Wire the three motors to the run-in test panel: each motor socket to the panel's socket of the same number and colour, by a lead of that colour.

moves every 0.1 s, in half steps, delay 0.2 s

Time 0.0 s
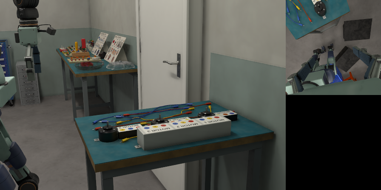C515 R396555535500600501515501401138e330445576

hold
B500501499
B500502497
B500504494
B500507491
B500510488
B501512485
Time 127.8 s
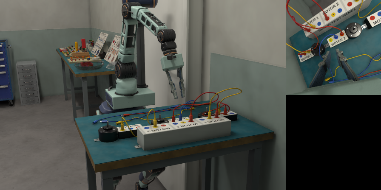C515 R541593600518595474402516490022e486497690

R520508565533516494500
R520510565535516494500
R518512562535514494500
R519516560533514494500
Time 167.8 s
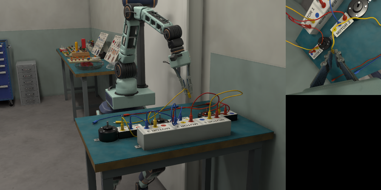C515 R552591602524595479404526509011e489499687

R489510455469480511500
R487516454471480514500
R487522454471478514500
R489530461471480512500
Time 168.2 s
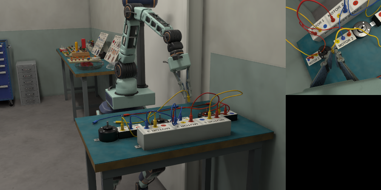C515 R549594591520590461402517489011e490499687

R490534465469480511500
R494540473474482511500
R497542482481486507500
R497532491488492505500
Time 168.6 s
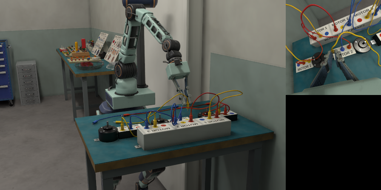C515 R547601583519582446404504472011e492500686

R497520495
hold
R498502499500500500500
R499500502
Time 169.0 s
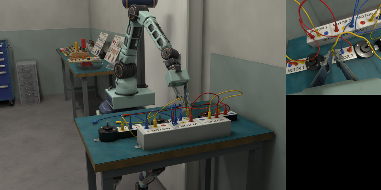C515 R546606582520579442405501468011e495501685

hold
hold
R499502502498500499500
R499506504499500497500
R499510502499500497500
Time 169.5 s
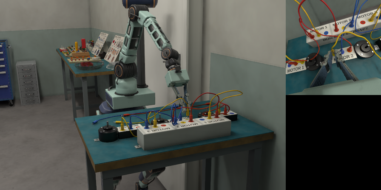C515 R546606582520579442405501468011e495501686

R500512500
R502516501
R500516500
R500518500499500502500
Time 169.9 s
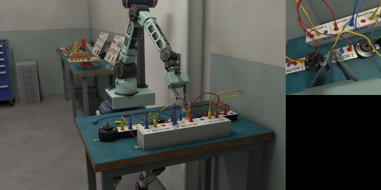C515 R546608582521578441405501468011e496501685

R499524502
R499530502
R499532502503500503500
R499534502
